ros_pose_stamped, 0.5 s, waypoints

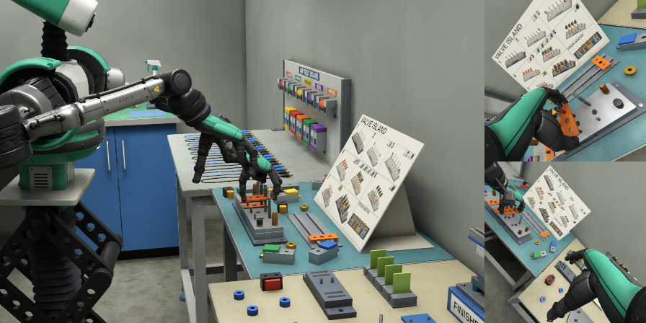R 407 -304 253, 1 -1 -100, 94 35 1, 96, tips 15 -12 123, 23 106 124, 6 106 125, -10 40 66, -21 39 60. L 514 57 86, 1 8 -100, -100 -8 -2, 67, tips 15 -6 125, 24 -88 125, 6 -88 125, -10 -43 56, -22 -42 51. Base. Camera 361 -1492 582, 7 97 -25, 100 -8 -2
right_pose: {position: {x: 0.4066, y: -0.3036, z: 0.2528}, orientation: {x: 0.570, y: 0.822, z: 0.000, w: 0.007}}
right_gripper: {position: 0.0960}
right_thumb: {thumb_x: 0.0151, thumb_y: -0.0123, thumb_z: 0.1230}
right_index: {index_x: 0.0232, index_y: 0.1055, index_z: 0.1243}
right_middle: {middle_x: 0.0061, middle_y: 0.1063, middle_z: 0.1253}
right_ring: {ring_x: -0.0099, ring_y: 0.0400, ring_z: 0.0663}
right_little: {little_x: -0.0211, little_y: 0.0390, little_z: 0.0600}
left_pose: {position: {x: 0.5142, y: 0.0572, z: 0.0859}, orientation: {x: -0.736, y: 0.676, z: 0.022, w: 0.034}}
left_gripper: {position: 0.0668}
left_thumb: {thumb_x: 0.0150, thumb_y: -0.0059, thumb_z: 0.1245}
left_index: {index_x: 0.0235, index_y: -0.0879, index_z: 0.1254}
left_middle: {middle_x: 0.0064, middle_y: -0.0876, middle_z: 0.1252}
left_ring: {ring_x: -0.0100, ring_y: -0.0435, ring_z: 0.0556}
left_little: {little_x: -0.0220, little_y: -0.0422, little_z: 0.0509}
base: {forward: 0.0000, left: 0.0000, turn_left: 0.000}

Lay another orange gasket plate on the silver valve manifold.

right_pose: {position: {x: 0.4067, y: -0.3036, z: 0.2527}, orientation: {x: 0.574, y: 0.819, z: 0.002, w: 0.004}}
right_thumb: {thumb_x: 0.0149, thumb_y: -0.0120, thumb_z: 0.1231}
right_index: {index_x: 0.0226, index_y: 0.1056, index_z: 0.1243}
right_middle: {middle_x: 0.0054, middle_y: 0.1063, middle_z: 0.1253}
right_ring: {ring_x: -0.0100, ring_y: 0.0403, ring_z: 0.0662}
right_little: {little_x: -0.0214, little_y: 0.0392, little_z: 0.0602}
left_pose: {position: {x: 0.5141, y: 0.0571, z: 0.0581}, orientation: {x: -0.736, y: 0.676, z: 0.023, w: 0.033}}
left_gripper: {position: 0.0520}
left_thumb: {thumb_x: 0.0161, thumb_y: -0.0261, thumb_z: 0.1234}
left_index: {index_x: 0.0233, index_y: -0.0784, index_z: 0.1254}
left_middle: {middle_x: 0.0063, middle_y: -0.0773, middle_z: 0.1241}
left_ring: {ring_x: -0.0102, ring_y: -0.0429, ring_z: 0.0558}
left_little: {little_x: -0.0217, little_y: -0.0422, little_z: 0.0509}
